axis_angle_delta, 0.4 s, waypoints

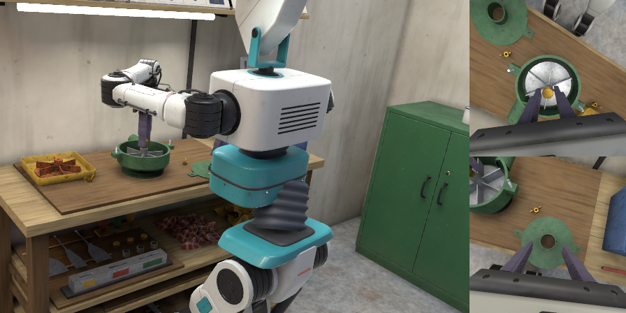R 383 -195 96, 34 2 -94, 5 -100 0, 77. L 541 40 121, 0 0 -100, -55 83 0, 34. Base. Camera -802 1047 708, 63 -70 -34, -71 -70 12

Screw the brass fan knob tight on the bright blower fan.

right position: 0.0 0.0 0.0
left position: 0.0 0.0 0.0; rotation: 0.00 0.00 1.00 53.0
base: 0.0 0.0 0.0
